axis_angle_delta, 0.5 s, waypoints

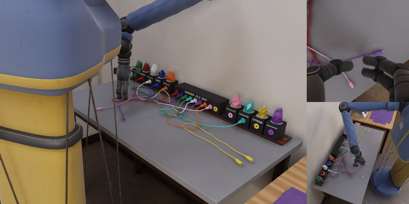R 510 -26 86, -7 -1 -100, -96 -28 7, 18, tips 0 -21 159, 15 19 160, -15 19 160. Base. Camera -837 -649 723, 86 30 -41, 34 -94 2

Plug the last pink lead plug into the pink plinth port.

position: -2.7 12.5 -2.3; rotation: 0.06 -0.13 0.99 31.0; gripper: 1.8; thumb: 0.0 -0.1 0.0; index: 0.0 0.1 0.0; middle: 0.0 0.0 0.0
base: 0.0 0.0 0.0
